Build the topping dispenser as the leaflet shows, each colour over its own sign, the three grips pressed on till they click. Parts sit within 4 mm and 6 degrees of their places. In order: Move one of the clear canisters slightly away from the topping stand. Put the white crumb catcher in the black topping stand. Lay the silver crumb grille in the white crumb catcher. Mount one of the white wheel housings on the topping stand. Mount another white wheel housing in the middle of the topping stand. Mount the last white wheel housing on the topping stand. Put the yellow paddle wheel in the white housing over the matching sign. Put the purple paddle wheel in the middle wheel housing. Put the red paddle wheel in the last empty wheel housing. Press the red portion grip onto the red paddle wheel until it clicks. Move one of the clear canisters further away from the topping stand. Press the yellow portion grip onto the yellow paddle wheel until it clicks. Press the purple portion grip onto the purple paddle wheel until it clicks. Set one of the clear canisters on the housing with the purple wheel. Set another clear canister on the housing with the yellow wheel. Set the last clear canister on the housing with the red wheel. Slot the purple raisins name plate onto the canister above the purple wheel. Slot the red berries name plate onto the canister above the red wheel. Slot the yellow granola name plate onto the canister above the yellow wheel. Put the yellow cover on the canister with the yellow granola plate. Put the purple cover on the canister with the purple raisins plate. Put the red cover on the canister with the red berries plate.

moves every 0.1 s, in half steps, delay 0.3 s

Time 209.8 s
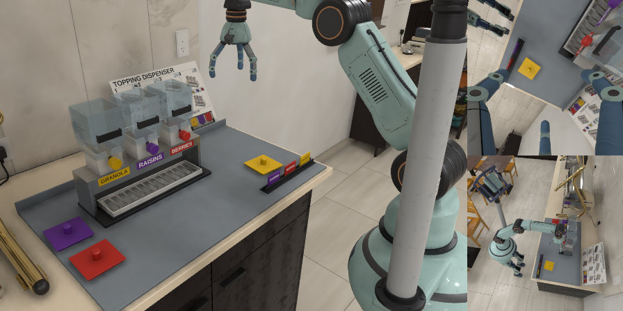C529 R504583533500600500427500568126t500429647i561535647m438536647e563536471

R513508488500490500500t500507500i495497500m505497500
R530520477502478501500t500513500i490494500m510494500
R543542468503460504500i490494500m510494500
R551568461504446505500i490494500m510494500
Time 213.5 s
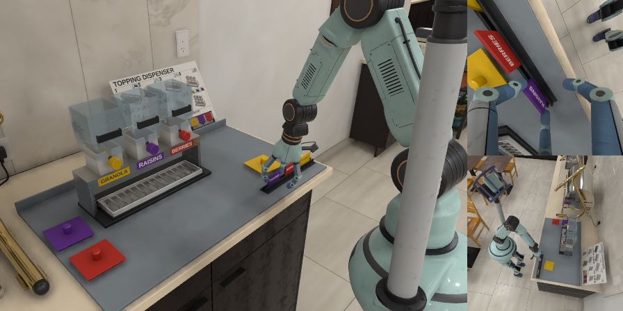C529 R540662507486598514476510404065t500459647i534520647m464522647e575526464

hold
Rt500516497i490494497m517487495
Ri495497499m516485495
R499500497
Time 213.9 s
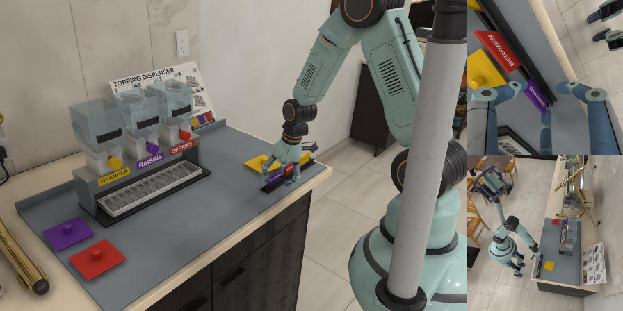C529 R540662507486598514476510404055t500460646i523514643m467523646e575526464

Rt500513497i501500501m514484496
Rt500511497i503502501m511485496
Rt500510498i505503502m509486497
R500496500t500508498i506503502m507486497
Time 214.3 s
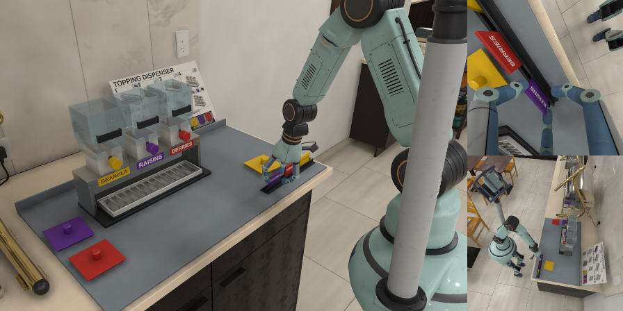C529 R540662507486598514475510404049t500461646i517510642m468524646e575526464

R500470500t500509498i504502501m508486497
R496442500t500510498i501500500m509486497
R479426496t500513497i496498499m513485496
R456424493501498503500t500515497i494497498m514483495
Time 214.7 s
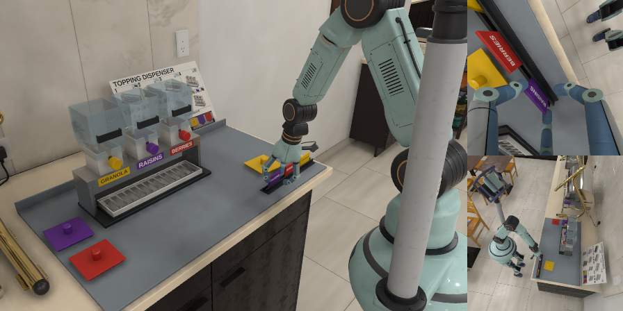C529 R540661507486598514476510404054t500460646i522512644m467523646e575525464

R429422489500498504500t500515496
R412418484499500506500i498499499
R404420482501500507500t500513497i501501501m512484496
R401424483500500509500t500512497i503502501m510484496
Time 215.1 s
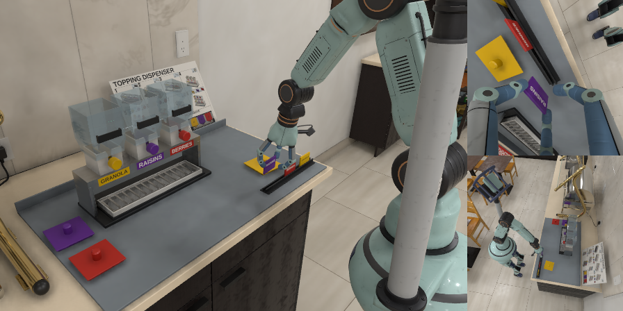C529 R533645506484598514476510403051t500461647i519511643m467523646e580520455

R395424482499500511500t500511498i504502502m509485497
R395428482499500511500t500510498m508485497
R393430481501500512500
R394432484501500512500
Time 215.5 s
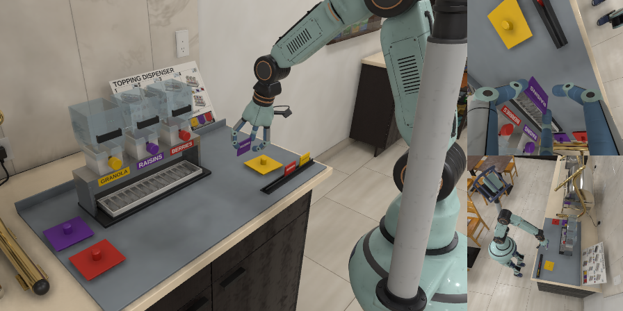C529 R512628502479597515475509404052t500461646i519511643m467523646e580517448

R394436484502500510500
R389438484500498509500
R387440483499498511500
R388444486502500510500
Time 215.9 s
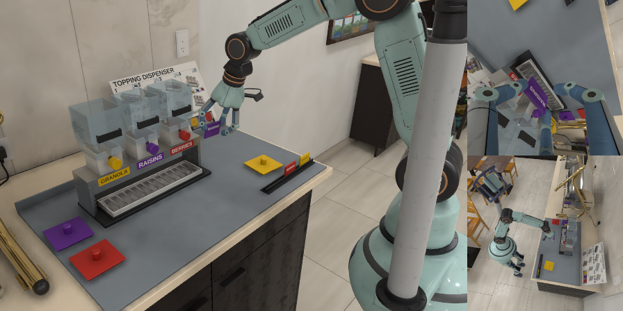C529 R489612498472595515474508404054t500460647i521512644m466522647e575519447

R389450488502500510500
R395462489
R417484496499500506500
R440502503
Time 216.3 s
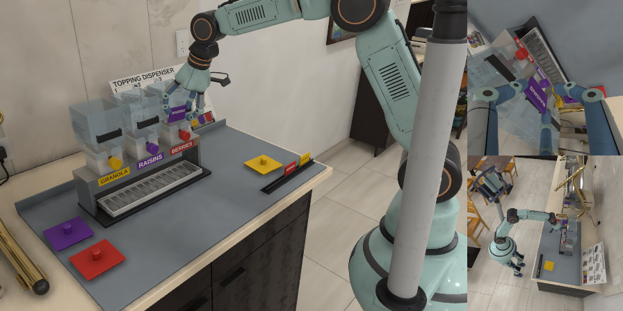C529 R464599495467593516475507404054t500460647i521512644m466522647e564524448

R469504504
hold
hold
hold
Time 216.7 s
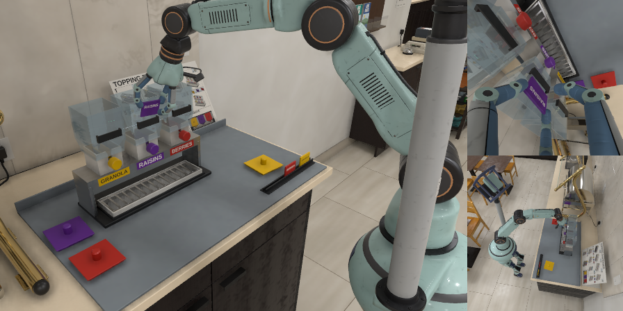C529 R448596494464592515474506404054t500460647i521512644m466522647e551534451

hold
hold
R499504502502500501500
R496508503502502501500
R495510504
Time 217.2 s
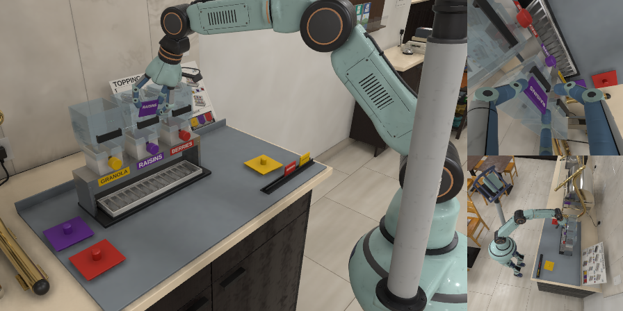C529 R448596494463592515474506404054t500460647i521512644m466522647e550535451

R495510504
R498510504498502499500
R498508504495502493500
R497508505493504487500
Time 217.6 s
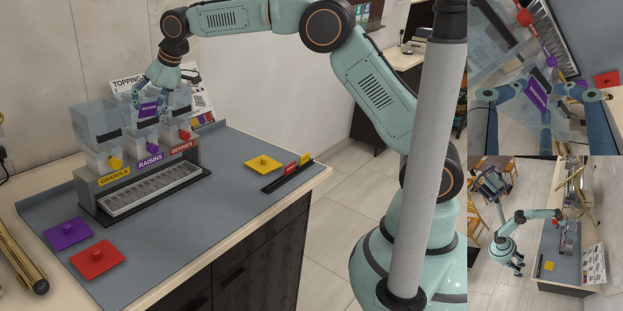C529 R447598495463592516473506404054t500460647i521512644m466522647e550535451

R494508504495504484500
R491508500499500479500
R490508497502500479500
R490510497504500479500
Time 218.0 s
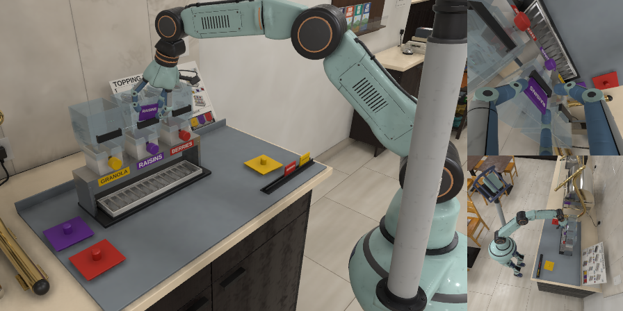C529 R447600496469594514472505404054t500460647i521512644m466522647e546539453

R494508499503500486500
Ri500500499m509485496
R499502502499500502500
hold
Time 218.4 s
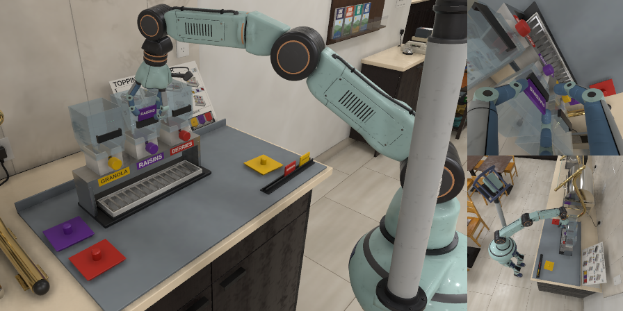C529 R446601495483597515473510404054t500460647i521512644m466522647e536551454

hold
hold
hold
hold
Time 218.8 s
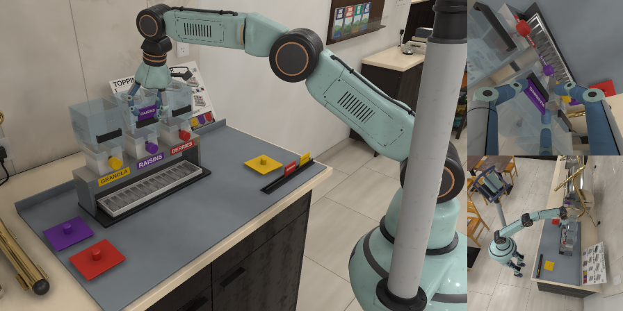C529 R446601495483597515473510404054t500460647i521512643m466522647e536551454

R500502500t500506499m506493499
R501502498t500501500m501499500
R504502497t500498500i502501500m498501500
R505502496t500496500i504502500m496501500
R505500496t500491500i513508502m492503500
R505500496t500490500i517510503m490503500
Rt500496500i515509503m495501500
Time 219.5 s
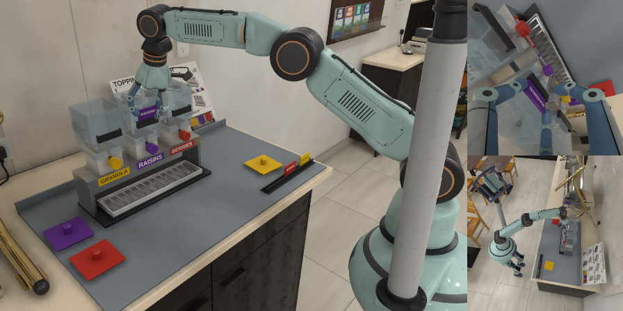C529 R446601495483597515473510404056t500459647i522512643m465523647e536550454

Ri510506502m499499500
hold
hold
R513482488
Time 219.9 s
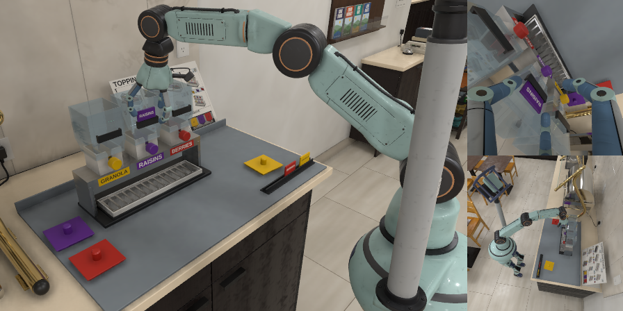C529 R447601494483597515473510404079t500450647i537521646m457526647e537549453

R529468479
R548474482
R561494495
R580512510
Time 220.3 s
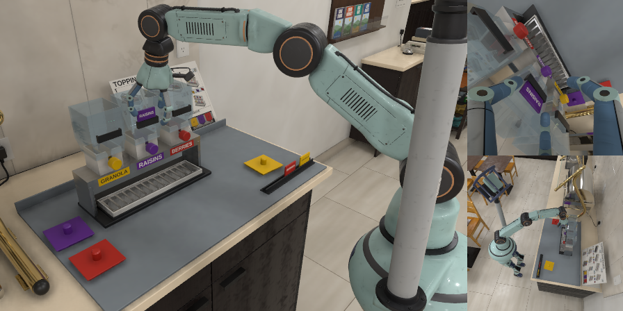C529 R448600493483597515473510404081t500451647i541524647m458525647e539547453

R596528518i501500500
R607536523500498500500
R608542526
R607548528499500497500
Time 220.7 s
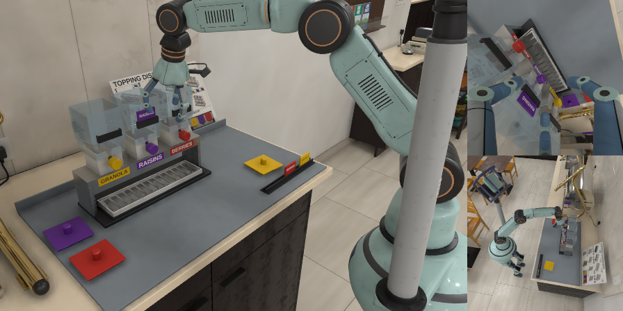C529 R461598492483597515473510404081t500451647i541524647m458524647e551533450

R606550529
R605552531499500497500
R604552530499498497500
R603554532499498497500
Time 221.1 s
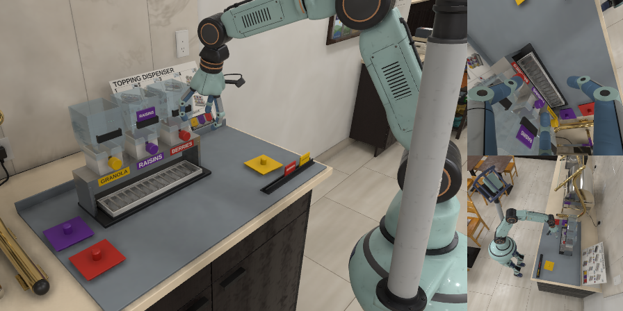C529 R484607497482597515474510404081t500451647i542524647m458524647e568522448

R600554533
R600558533499500497500
R600558533
R600560533500500496500
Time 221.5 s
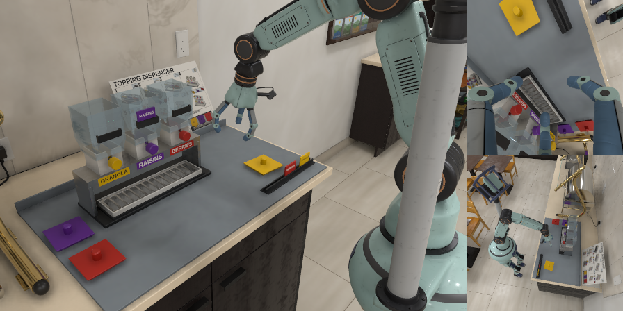C529 R506618504483598514475509404081t500451647i542524647m458524647e578518448

R597560534
R595564535
R593566534501498498500
R585566532
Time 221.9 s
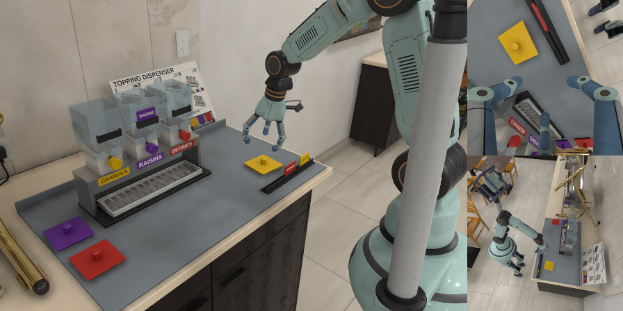C529 R528631511484598513475509404081t500451647i542524647m458524647e583517451

R577566530
R553558523
R533548515499500497500
R516528508
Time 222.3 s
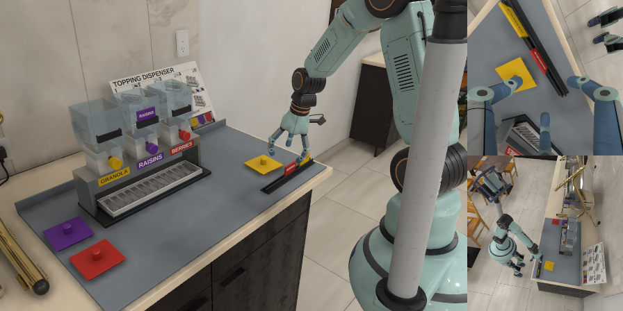C529 R548646518485598513476509403081t500451647i542524647m458524647e585520459

hold
hold
hold
hold
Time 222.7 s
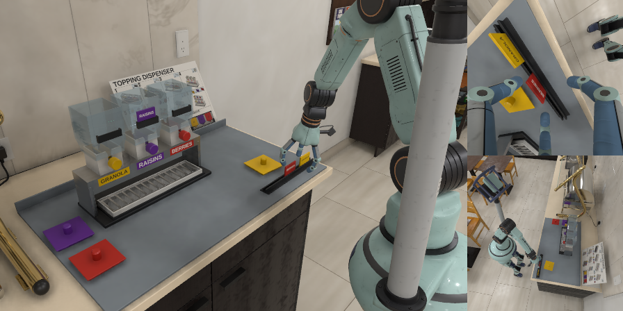C529 R556656522485598512477509403081t500451647i542524647m458524647e585524468

R498514499
R496528500502498501500
R495530502
R495526502
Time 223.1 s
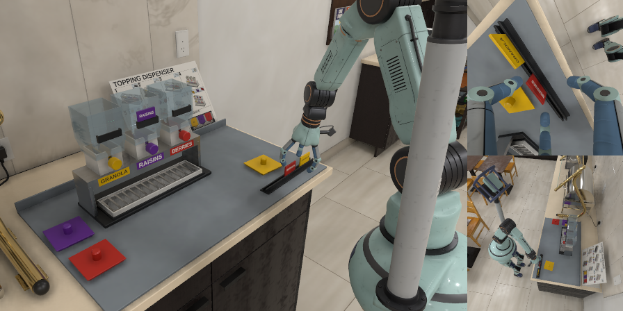C529 R557656522486598513476509403081t500451647i542524647m458524647e585524468

R497516501
hold
R500500500
hold
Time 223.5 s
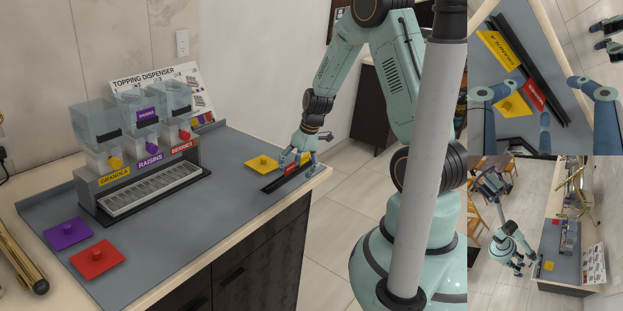C529 R556662522485598513477510403081t500451647i542524647m458524647e582527472

Rt500506500i495497500m505497500
Rt500512500i490494500m510494500
Rt500512500i490494500m510494500
Rt500503499i496498499m504498499
Rt500506498i492496497m509493497
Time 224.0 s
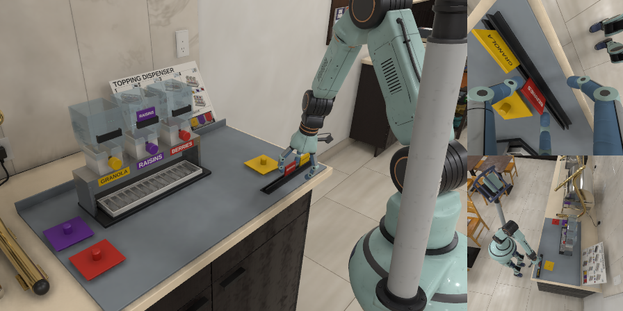C529 R555662522485598513477510403080t500452647i541523647m458524647e582527472

Rt500511497i487493496m515489495
Rt500514497i487493496m516488495
Rt500516497i489493497m517487495
Rt500516496i493496498m516485495
